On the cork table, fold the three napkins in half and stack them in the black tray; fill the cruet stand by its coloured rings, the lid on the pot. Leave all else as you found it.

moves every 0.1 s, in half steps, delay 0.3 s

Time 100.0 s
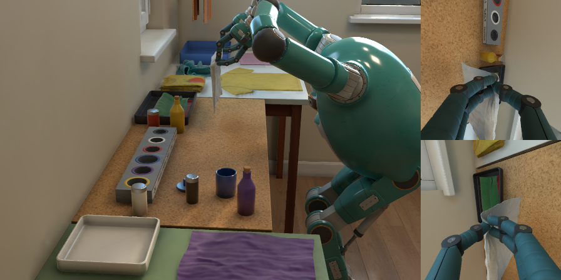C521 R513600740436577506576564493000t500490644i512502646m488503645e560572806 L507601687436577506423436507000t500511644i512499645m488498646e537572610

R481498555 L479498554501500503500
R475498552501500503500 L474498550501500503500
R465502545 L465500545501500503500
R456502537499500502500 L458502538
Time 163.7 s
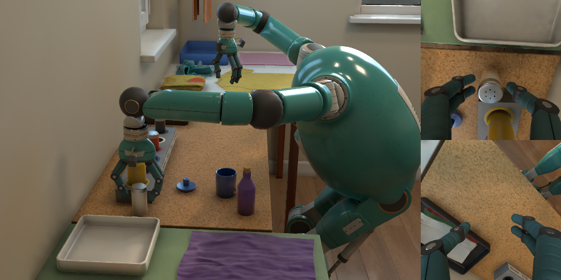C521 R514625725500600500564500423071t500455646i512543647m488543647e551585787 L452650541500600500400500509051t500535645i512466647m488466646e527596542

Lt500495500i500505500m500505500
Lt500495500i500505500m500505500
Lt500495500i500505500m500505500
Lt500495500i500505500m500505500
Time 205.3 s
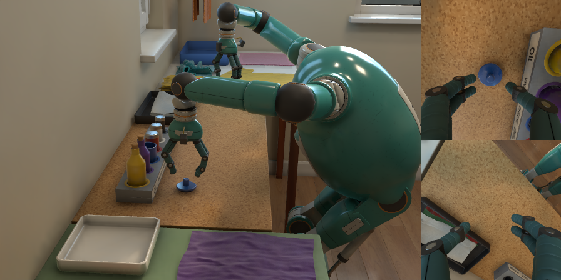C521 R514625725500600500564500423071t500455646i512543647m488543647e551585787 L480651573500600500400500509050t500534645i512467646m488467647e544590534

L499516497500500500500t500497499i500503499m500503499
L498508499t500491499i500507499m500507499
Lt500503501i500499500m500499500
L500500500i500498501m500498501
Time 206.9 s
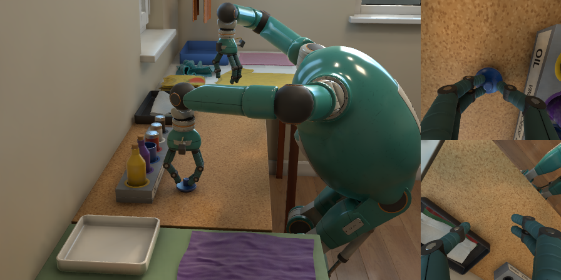C521 R514625725500600500564500423071t500455646i512543647m488543647e551585787 L480657573500600500400500509017t500518646i512483647m488485647e543591534

Lt500499500i500501500m500502500
Lt500492497i500506498m500506497
Lt500485493i500511495m500512494
Lt500480490i500515493m500515492
hold
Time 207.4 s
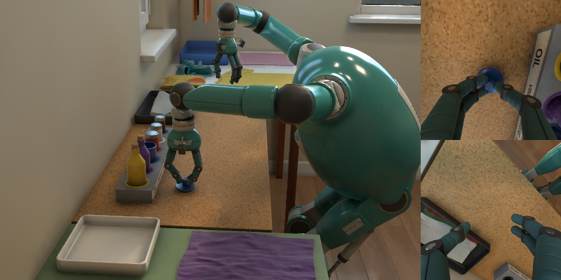C521 R514625725500600500564500423071t500455646i512543647m488543647e551585787 L480657573500600500400500509009t500514646i512487647m488489648e543591534

Li500516493m500514494
hold
hold
hold
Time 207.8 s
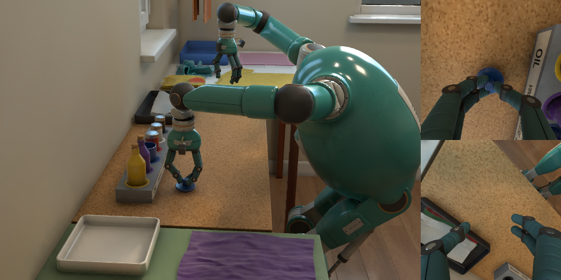C521 R514625725500600500564500423071t500455646i512543647m488543647e551585787 L480657573500600500400500509005t500512645i512488647m488492646e543591534

hold
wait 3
L500490500
L500480500
L501466503
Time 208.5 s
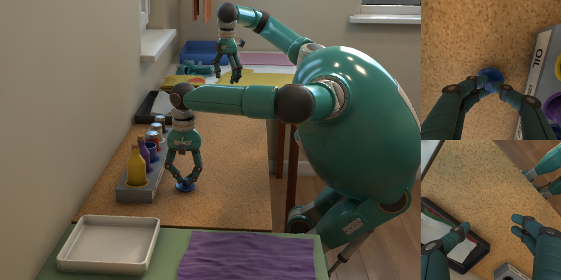C521 R514625725500600500564500423071t500455646i512543647m488543647e551585787 L480657573500600500400500509005t500512645i512488647m488492646e543591534

L500458504
L500450509
L499450515
L495452524
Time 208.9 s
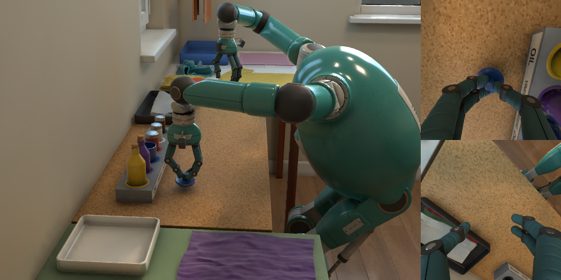C521 R514625725500600500564500423071t500455646i512543647m488543647e551585787 L480651573500600500400500509005t500512645i512488647m488492646e543590534

L493458534
L489462541e465498517
L488466545m500512495
L485470546
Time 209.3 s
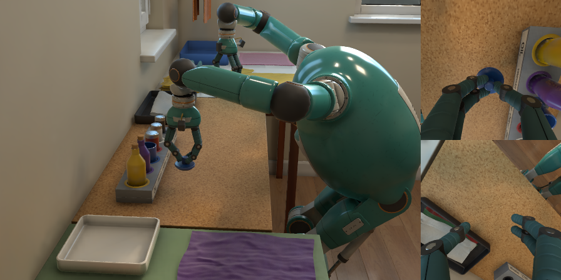C521 R514625725500600500564500423071t500455646i512543647m488543647e551585787 L479641577500600500400500509005t500512645i512488647m488492646e541590535

L483478545
L477482544
L470486544
L467490537
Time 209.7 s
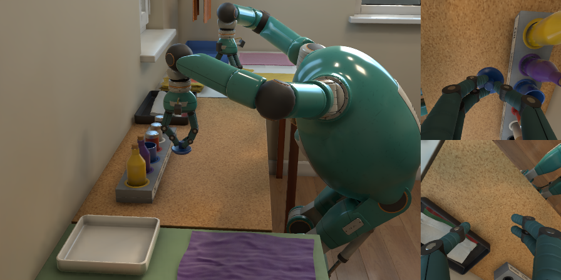C521 R514625725500600500564500423071t500455646i512543647m488543647e551585787 L476634587500600500400500509005t500512645i512488647m488492646e533590539

L468492531
L474496523
L481498517
L489500508
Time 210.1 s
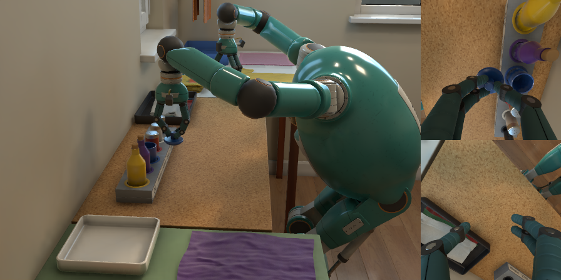C521 R514625725500600500564500423071t500455646i512543647m488543647e551585787 L470631596500600500400500509005t500512645i512488647m488492646e524591546

hold
hold
hold
L493500501
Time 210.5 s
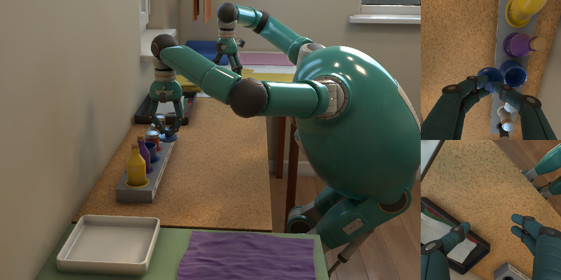C521 R514625725500600500564500423071t500455646i512543647m488543647e551585787 L466631599500600500400500509005t500512645i512488647m488492646e519592550

L486502502
L477502502
L471504504
L463504507500502500500
L462504506
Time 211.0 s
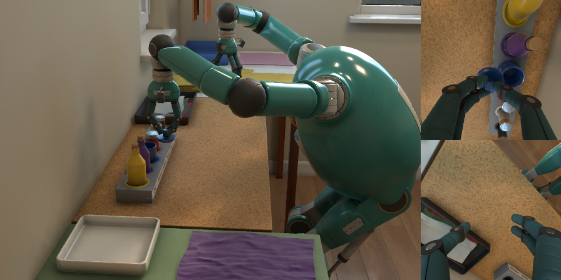C521 R514625725500600500564500423071t500455646i512543647m488543647e551585787 L464631599500600500400500509005t500512645i512488647m488492646e518592550

L464504505
L469504505
L473504505
L481502502
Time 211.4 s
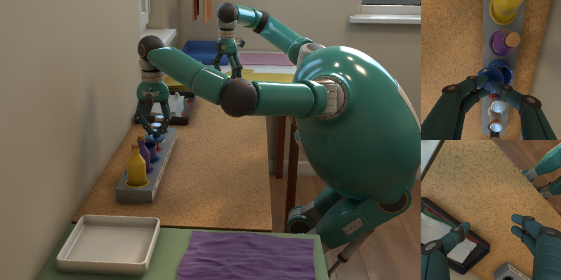C521 R514625725500600500564500423071t500455646i512543647m488543647e551585787 L457632600500600500400500510005t500512645i512488647m488492646e513593555

L490500502
hold
Li500517492
hold
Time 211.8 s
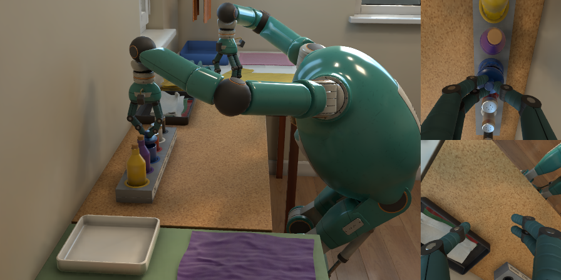C521 R514625725500600500564500423071t500455646i512543647m488543647e551585787 L452633601500600500400500510005t500512645i512488647m488492646e510594559

hold
L500502500
L500504500
L501506498498498499500
L501506498
L500506500e503494499
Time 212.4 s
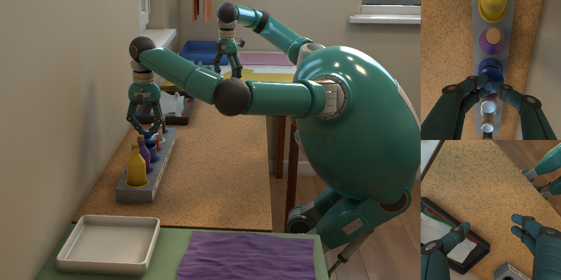C521 R514625725500600500564500423071t500455646i512543647m488543647e551585787 L451633601500600500400500510005t500512645i512488646m488492646e510594559

L500506500
L500506500
L500508500
L500506500
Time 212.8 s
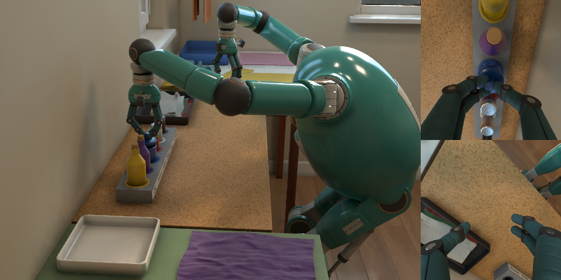C521 R514625725500600500564500423071t500455646i512543647m488543647e551585787 L451634601500600499400500509005t500512645i512488646m488492646e510594559

L500506500
L500506500
L500508500
L500506500
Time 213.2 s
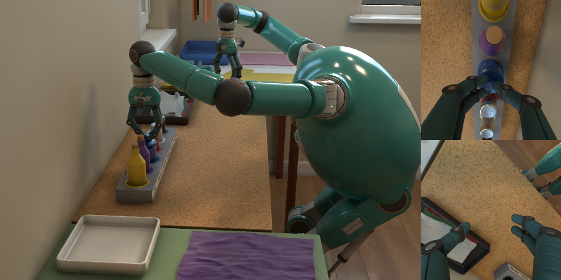C521 R514625725500600500564500423071t500455646i512543647m488543647e551585787 L451636601500600500400500509005t500512645i512488646m488492646e510594559

L500506500
L500506500
L500506500
L500508500
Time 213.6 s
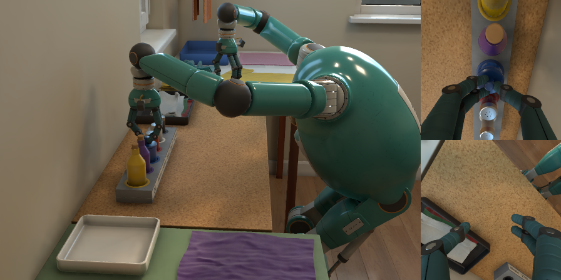C521 R514625725500600500564500423071t500455646i512543647m488543647e551585787 L451637601500600500400500509005t500512645i512488646m488492646e510595559

L500500500
hold
Lm500511496
hold
hold
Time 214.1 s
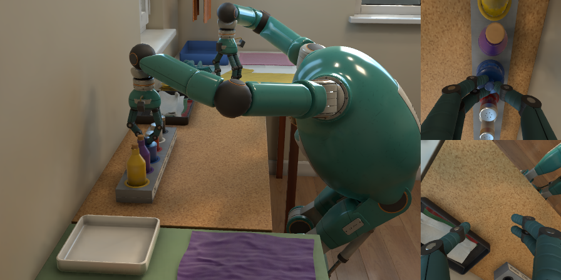C521 R514625725500600500564500423071t500455646i512543647m488543647e551585787 L451638601500600500400500509005t500512645i512488646m488492646e510595558

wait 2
L500506500
L500510500
L500512500
L498514499
hold
L500514500
